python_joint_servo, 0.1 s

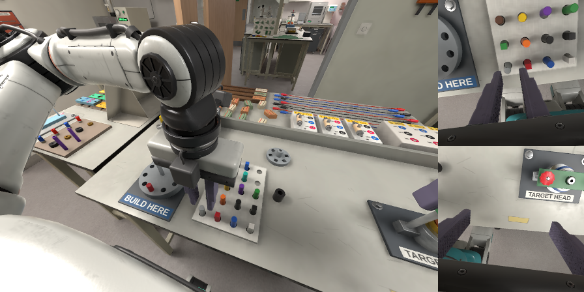R joints 128 59 -89 114 -57 111 -118, 334 -262 203, 0 0 -100, 0 -100 0, 128. L joints 107 37 -81 133 113 -95 101, 274 117 85, 0 1 -100, 5 -100 -1, 28. Torso joints 308. Base. Head 21 43. Camera 147 30 383, 68 27 -68, 36 -93 0
right.servo_j([2.238, 1.028, -1.558, 1.991, -0.990, 1.943, -2.064])
right.gripper.move(0.128)
left.servo_j([1.874, 0.650, -1.419, 2.319, 1.980, -1.654, 1.754])
left.gripper.move(0.028)
torso.move(0.308)
base.move(0.000, 0.000, 0.000)
head.move(0.372, 0.751)

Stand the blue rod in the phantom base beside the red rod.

right.servo_j([2.238, 1.029, -1.558, 1.991, -0.989, 1.942, -2.064])
left.servo_j([1.861, 0.468, -1.449, 2.235, 1.931, -1.604, 1.841])
